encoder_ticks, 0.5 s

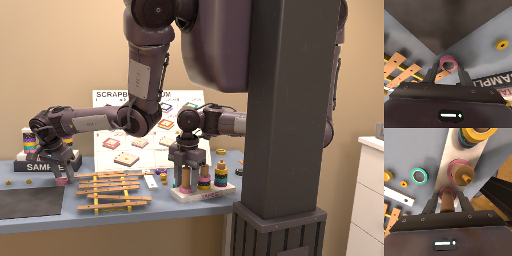R joints -6 4 -45 100 -25 -93 -49, 287 39 40, 0 0 -100, -88 -47 0, 51. L joints 25 -6 44 68 8 -82 -100, 533 368 16, 21 -27 -94, 78 62 0, 50. Torso joints 831. Base. Camera -691 471 472, 89 -40 -23, -41 -91 4
1982,2096,1541,3186,1769,989,1489,51,2328,1978,2554,2817,2140,1110,910,50,831,0,0,2048

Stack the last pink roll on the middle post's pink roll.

1982,2096,1541,3187,1769,988,1489,51,2345,1967,2526,2797,2195,1127,889,50,830,0,0,2048
